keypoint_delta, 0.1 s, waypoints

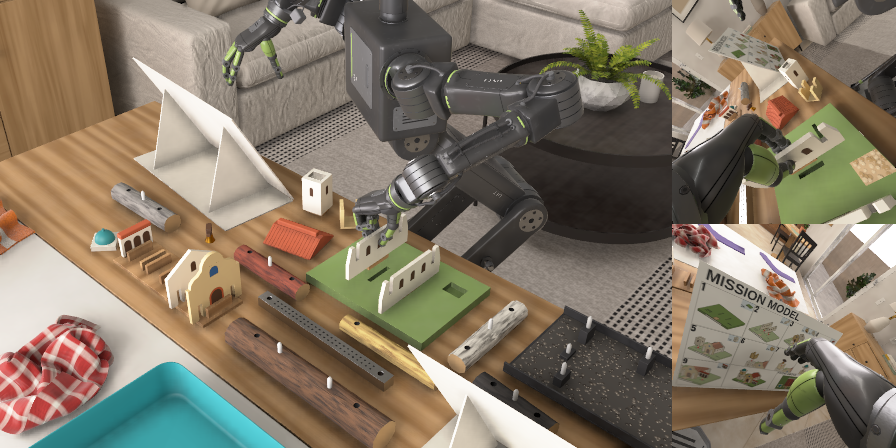R -190 778 1710, -1 100 1, -96 -1 -28, 96, tips 15 -12 123, 21 106 124, 4 106 125, -13 107 122, -28 104 102. L 79 923 1274, -5 100 0, 72 4 -69, 3, tips 15 -35 124, 24 -53 126, 6 -53 125, -10 -43 55, -22 -41 51. Base. Camera 1789, 0 57 82, 100 0 0

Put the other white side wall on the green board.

R500500501500500499500500498 L501510500497499503503500497t501488496i498506497m499506496r500500500l501501500 B500500500
